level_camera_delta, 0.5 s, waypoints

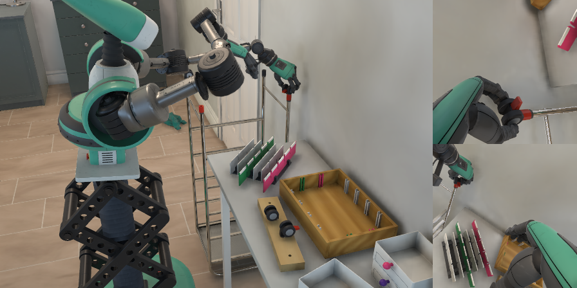R 47 531 1418, 0 100 0, 98 0 21, 96, tips 15 -12 123, 21 106 124, 4 106 125, -13 107 122, -28 104 102. L 276 709 1728, 33 87 38, -75 -1 66, 33, tips 17 -20 125, 24 -68 126, 7 -67 126, -10 -43 56, -22 -42 51. Base. Camera 927, -2 49 87, 100 3 0

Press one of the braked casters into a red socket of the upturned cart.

R499500500500500500500 L500501500500500501518t499507500i500490499m500489499r500501504l500501504 B500500500
